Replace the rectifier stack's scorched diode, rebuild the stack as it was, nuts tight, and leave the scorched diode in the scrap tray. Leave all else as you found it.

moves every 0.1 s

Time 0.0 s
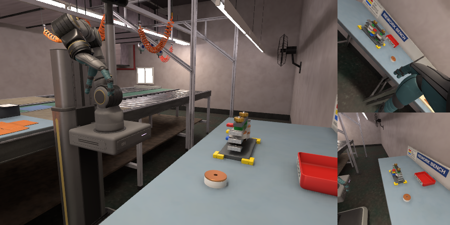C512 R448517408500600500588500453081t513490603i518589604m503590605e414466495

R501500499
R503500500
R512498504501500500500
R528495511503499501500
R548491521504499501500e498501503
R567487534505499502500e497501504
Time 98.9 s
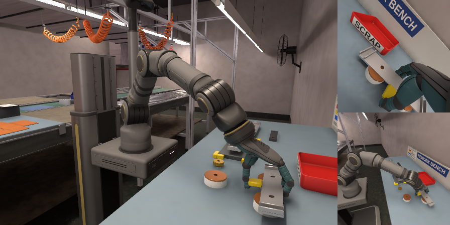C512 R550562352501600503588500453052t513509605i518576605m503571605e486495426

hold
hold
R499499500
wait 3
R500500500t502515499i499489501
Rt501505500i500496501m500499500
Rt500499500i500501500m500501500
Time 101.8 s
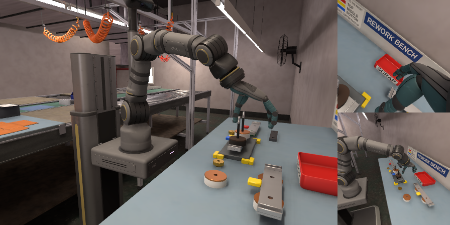C512 R556533389510598518588500453077t513495604i518584605m503584606e477480450

R500482561508500496500
R498490554507500497500
R498499544506500497500
R498517528
R499532514503500499500
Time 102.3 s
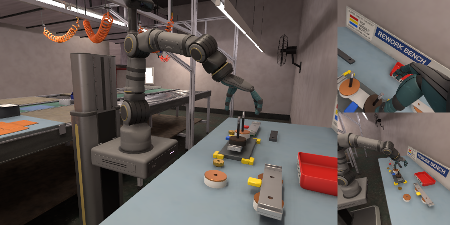C512 R556530409515595526588499453077t513495604i518584605m503584606e470477462

R499546504
R500551500
R500546499
R500536499
R500522499
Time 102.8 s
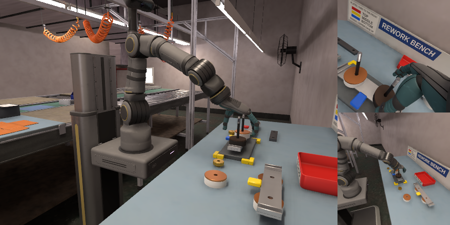C512 R556547411515595528588500453077t513495604i518584605m503584606e472478460

hold
hold
hold
hold
R500503500t500507501i500495500m501496500
R499507500
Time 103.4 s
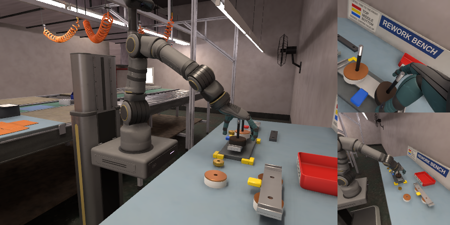C512 R556550411515595527588500453071t513498605i518581606m503582606e473478459

R499510500t500506500i500496500m500496500
R499510500t500503500i500496500m500496500
R500509500t500503500i500496500m500496500
R500508500t500504500i500496500m500495500
Ri500496500m500495500
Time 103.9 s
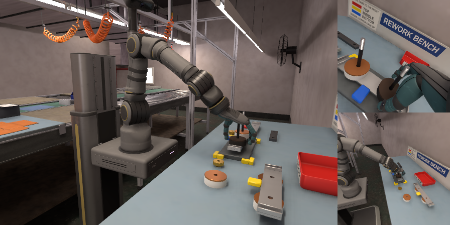C512 R556554411515595527588500453058t513504605i517574606m504576606e474478458

R500503499t500503500i500496500m500495500
Rt500503500i500496500m500495500
Rt500504500i500496500m500495500
Ri500496500m500495500
Rt499499500i500496500m500495500
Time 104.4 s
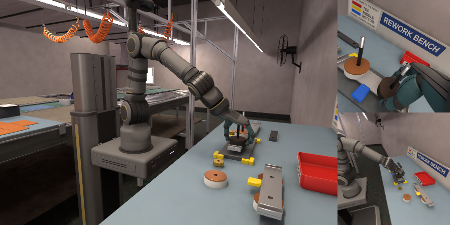C512 R556555411515595527588500453048t513508605i517569606m504568606e474478458

Ri500495500m500495500
Rt500503500i500498500m500499500
Rt501513499i500496499m500498499
Rt501520498i500492499m500496499
Rt501520497i500489498m500494498
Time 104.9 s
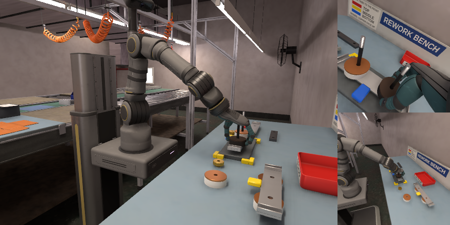C512 R556555411515595527588500453045t513510605i518567605m504567605e474478458

Rt501520497i500486498m500491498
R501495499
R500488499
R500477499t501520497
R500467499
